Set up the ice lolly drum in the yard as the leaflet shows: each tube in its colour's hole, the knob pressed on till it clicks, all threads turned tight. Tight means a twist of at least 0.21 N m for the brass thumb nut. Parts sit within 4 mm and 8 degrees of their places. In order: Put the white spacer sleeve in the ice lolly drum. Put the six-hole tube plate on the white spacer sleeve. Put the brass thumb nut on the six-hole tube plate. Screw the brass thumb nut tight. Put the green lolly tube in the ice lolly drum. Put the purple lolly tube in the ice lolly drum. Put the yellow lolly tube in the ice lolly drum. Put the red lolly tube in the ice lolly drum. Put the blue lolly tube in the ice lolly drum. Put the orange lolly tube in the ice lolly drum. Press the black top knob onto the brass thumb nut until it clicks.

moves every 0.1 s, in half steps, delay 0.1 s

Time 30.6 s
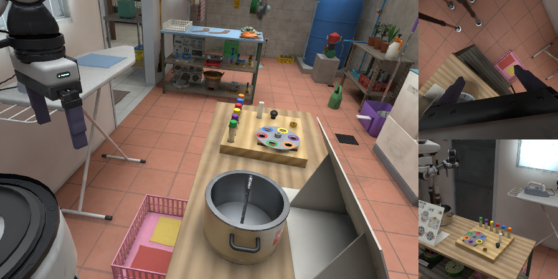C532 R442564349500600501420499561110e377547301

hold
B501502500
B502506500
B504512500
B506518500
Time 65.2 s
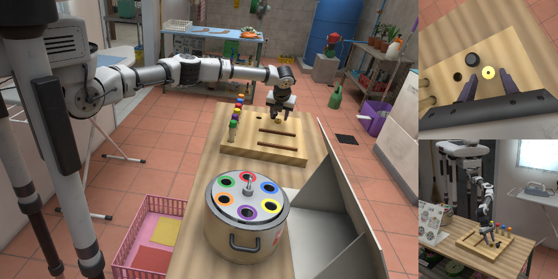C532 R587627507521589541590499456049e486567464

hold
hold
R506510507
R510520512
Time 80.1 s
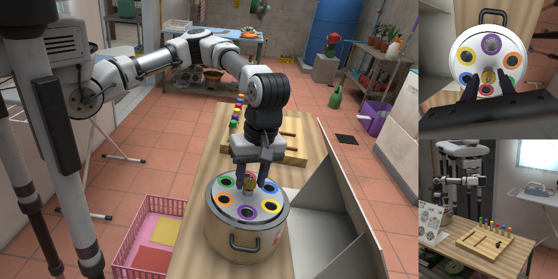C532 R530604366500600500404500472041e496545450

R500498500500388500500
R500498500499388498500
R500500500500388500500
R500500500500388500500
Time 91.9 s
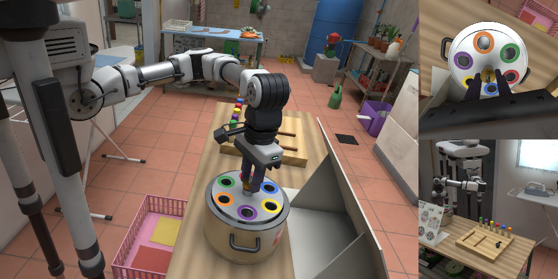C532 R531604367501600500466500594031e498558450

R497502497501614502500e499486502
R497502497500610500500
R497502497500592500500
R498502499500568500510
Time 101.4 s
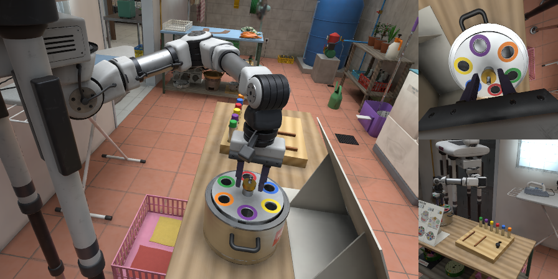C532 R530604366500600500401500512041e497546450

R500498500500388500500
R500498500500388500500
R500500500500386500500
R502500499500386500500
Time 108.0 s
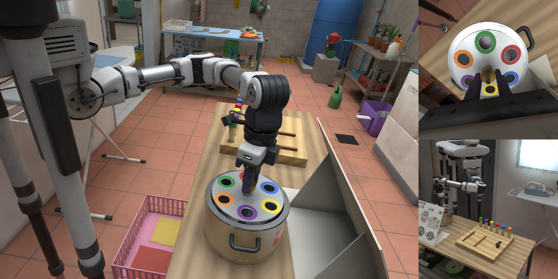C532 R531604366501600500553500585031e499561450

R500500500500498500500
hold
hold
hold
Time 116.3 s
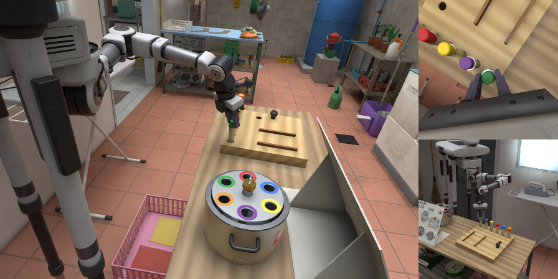C532 R532615463531593519554499416027e430553487

hold
hold
R500478500
R499452498
R501424496500504500500
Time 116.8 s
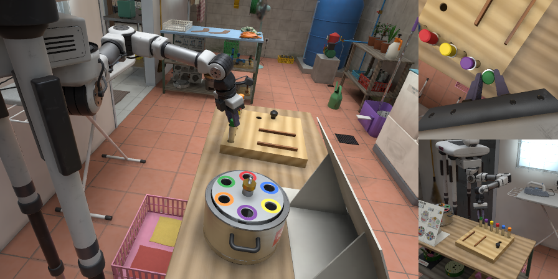C532 R532613463531593519554499416026e430552487

R499412488500508500500
R496420457500512500500
R490440424500514500500
R488458401500516500500
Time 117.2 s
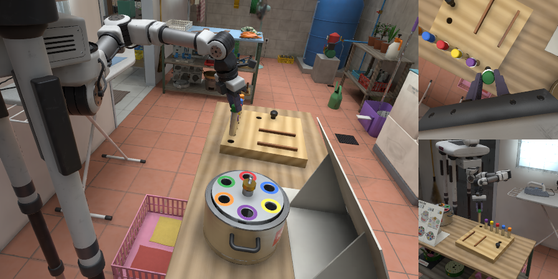C532 R531597458533593517548499412026e429544485

R486468398500518500500
R486474396500518500500
R487476393498516501500
R487474393498516501500
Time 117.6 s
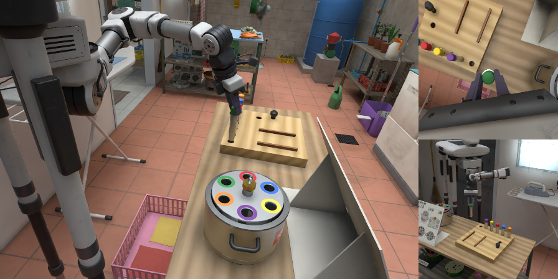C532 R528590437535593514537500407026e434538483

R485474394500516500500
R486474396500516500500
R486474396500516500500e570496482
R486474396498516501500e582512480
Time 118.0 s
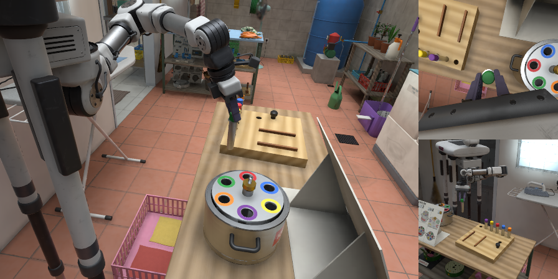C532 R524585415536593510527500404026e444532480

R488476395498516501500e579498472
R487474393500516500500e585494464
R485474394500518500500e591502456
R486482398500518500500e584494452
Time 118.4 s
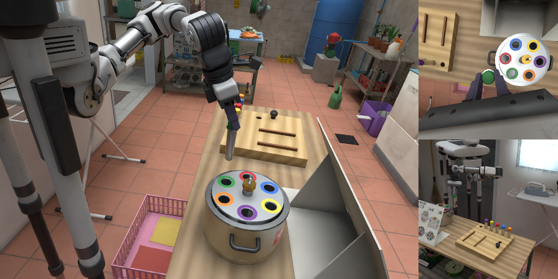C532 R521579393537593506515500401026e461532474

R487492408500516500500e568482449
R491512436500512500500
R497528468
R500524492498504501500
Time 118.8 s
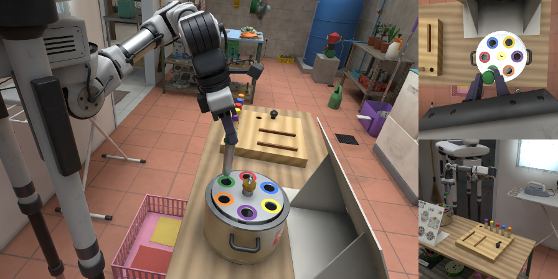C532 R519580377537593502505500400026e476530464

R499510498
hold
hold
R502510501
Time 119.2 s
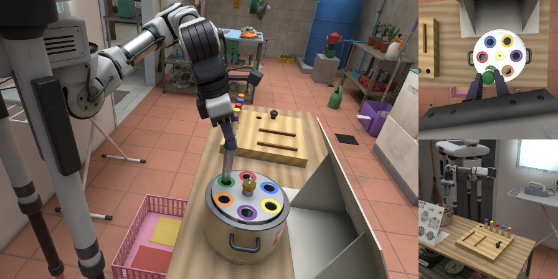C532 R519582376537593501504500400026e477531464

R504522501
R502540499
R499552498
R500564500
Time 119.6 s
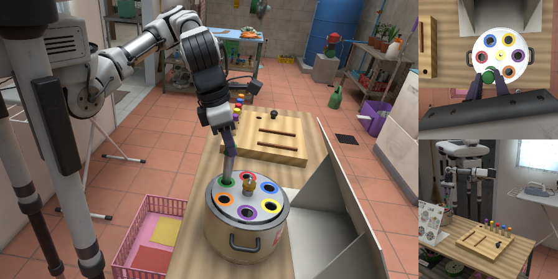C532 R519588376537593501504500400026e478533464

R500570500
R500568500
R499560498
R500546500
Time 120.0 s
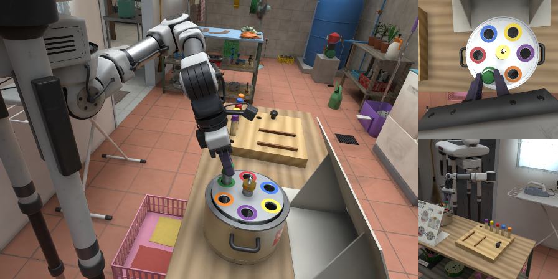C532 R519602376537593501504499400026e480538464

R500532500
R500516500
hold
hold
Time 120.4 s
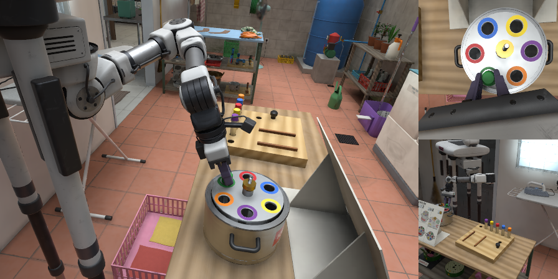C532 R519607376537593500504499400026e482541464

R500500500500500500514
hold
hold
hold
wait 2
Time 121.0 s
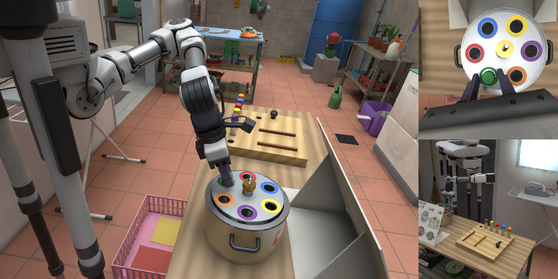C532 R519607376537593500504499400040e482541464

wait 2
R496476501500498500500
R495454504
R498446530501492498500
R503454560501486496500e444490537
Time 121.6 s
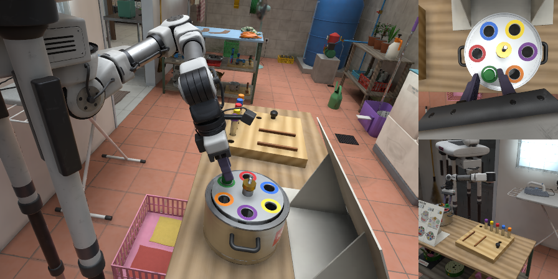C532 R518601377537593501505499400040e481539464

R508474589501482496500e425506551
R512496603501482498500
R514506611501482498500
R514508611501482498500
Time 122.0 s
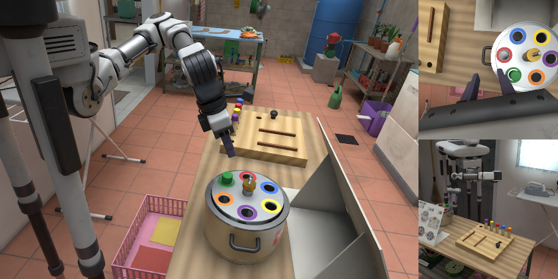C532 R521597395539592506517500401040e466539474

R512508611501482498500
R512506611503482495500
R512506611503482495500
R512506611503482497500
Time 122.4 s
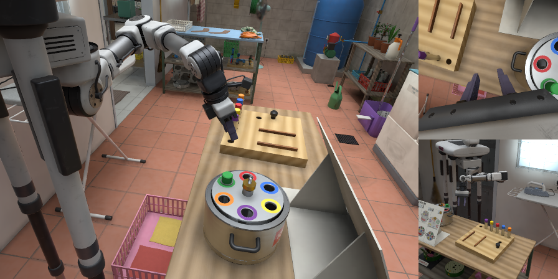C532 R524599418540591512530500405040e448543482

R510508612501482498500
R513506613501482496500
R512506611501482496500
R512506611503482497500
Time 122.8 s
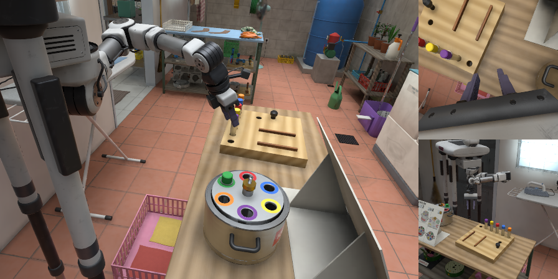C532 R527600441541590518542499409040e433547486

R510506612503482497500
R511508609503482495500
R512514605501482496500
R513522594501482498500
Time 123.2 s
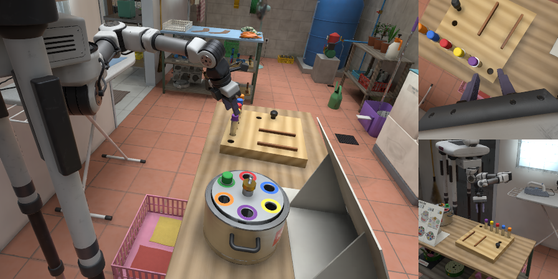C532 R530602464540588524553499415040e424550486

R511532566501488498500
R510536533501492498500
R505526511
hold
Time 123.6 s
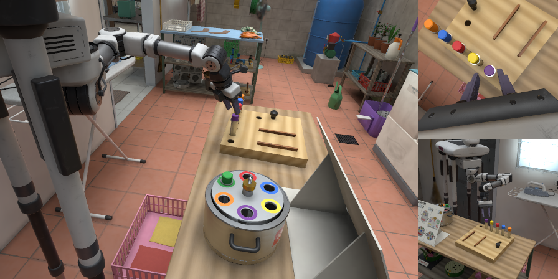C532 R532608475539588528560499420040e423554487

hold
hold
hold
R509514503
R517526508
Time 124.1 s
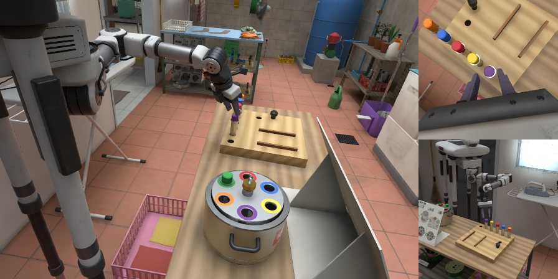C532 R532608476539588528560499420040e423555487

R516534506
R509530503
R502520501
hold
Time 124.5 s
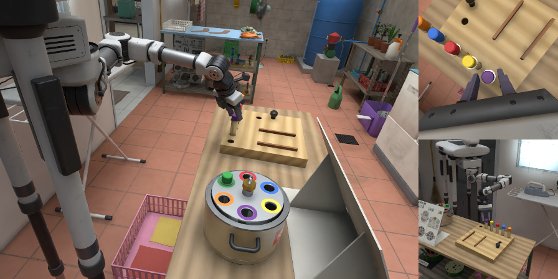C532 R535615477539588528560499420040e426558487

hold
R500500500500500500476
hold
hold
hold
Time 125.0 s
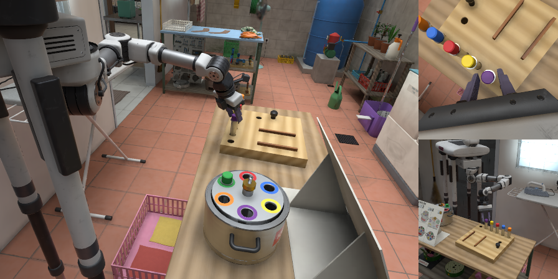C532 R535615477539588528560499420036e426558487

hold
hold
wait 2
R500474500
R500448500500502500500
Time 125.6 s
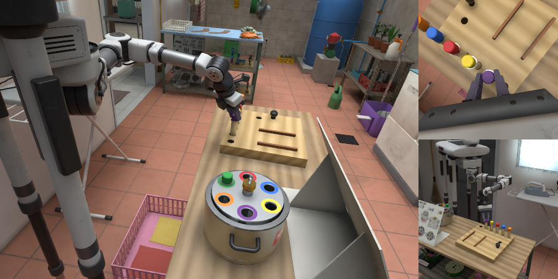C532 R535615477539588528560499420026e426558487

R500420494500506500500
R501410481500512500500
R499422448500520500500
R498444415500524500500
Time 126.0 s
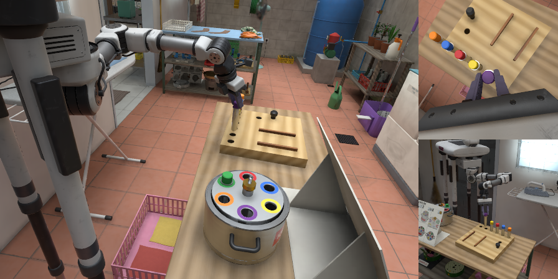C532 R535599474541588526555499416026e425551487

R499464396500526500500
R499472390500526500500
R498476388500524500500
R498478386500524500500
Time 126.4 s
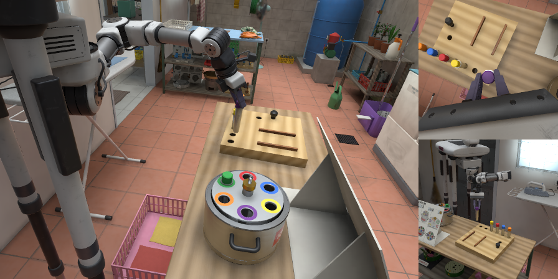C532 R534591453545587518538499408026e428546486

R498478386500524500500
R498476388498526501500
R498476388498526501500
R496476388500524500500
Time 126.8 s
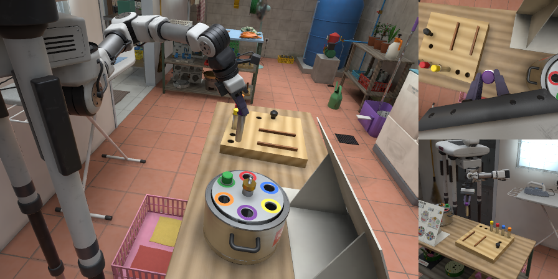C532 R533587429547588510522499402026e437542484

R496478388500524500500
R496476388500524500500e570484477
R496476388498526501500e573482470
R496476388500524500500e575478465
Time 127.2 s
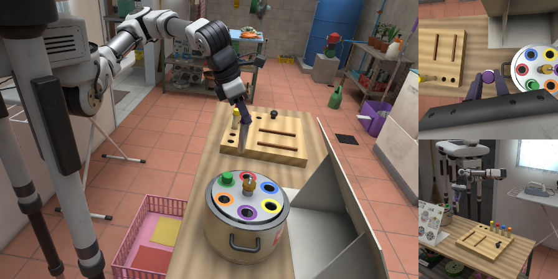C532 R532582406548588502505500400026e450537480

R496476388500524500500e575474459
R496476387500526500500e574474455
R496476387498526501500e582494453
R496476388498524501500e591512448
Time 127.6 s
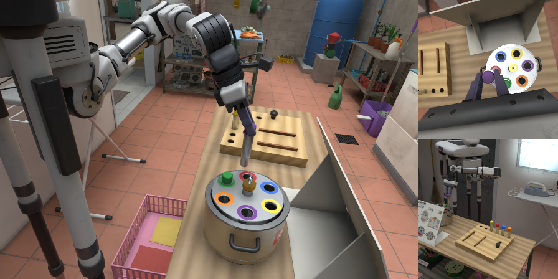C532 R531577383548588494486500401026e466532472

R496478388498524501500e584504440
R497482390499524498500e572488435
R495502399499524498500
R496526416498524499500
